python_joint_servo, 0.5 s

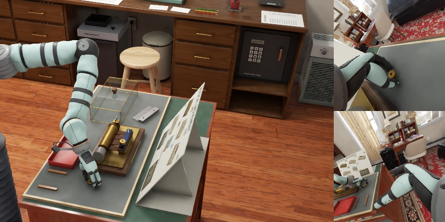R joints 15 54 2 136 -120 61 -125, 412 -135 1013, -5 91 -41, 99 1 -11, 81, tips 13 -10 103, 18 89 104, 3 90 105. L joints 98 67 -114 114 49 -49 104, 519 226 825, 0 0 -100, -98 17 0, 33, tips 12 -16 105, 18 -62 105, 3 -62 105. Torso joints 208. Base. Camera 1328 -485 1894, -46 67 -58, 81 59 4
right.servo_j([0.254, 0.948, 0.035, 2.377, -2.089, 1.071, -2.177])
right.gripper.move(0.081)
right.move_thumb(0.013, -0.010, 0.103)
right.move_index(0.018, 0.089, 0.104)
right.move_middle(0.003, 0.090, 0.105)
left.servo_j([1.707, 1.169, -1.987, 1.996, 0.848, -0.848, 1.812])
left.gripper.move(0.033)
left.move_thumb(0.012, -0.016, 0.105)
left.move_index(0.018, -0.062, 0.105)
left.move_middle(0.003, -0.062, 0.105)
torso.move(0.208)
base.move(0.000, 0.000, 0.000)

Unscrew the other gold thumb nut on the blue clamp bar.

right.servo_j([0.255, 0.949, 0.036, 2.379, -2.089, 1.073, -2.174])
left.servo_j([1.942, 1.280, -2.130, 2.027, 1.035, -0.593, 1.379])
left.gripper.move(0.034)
left.move_thumb(0.013, -0.016, 0.105)
left.move_index(0.018, -0.063, 0.105)
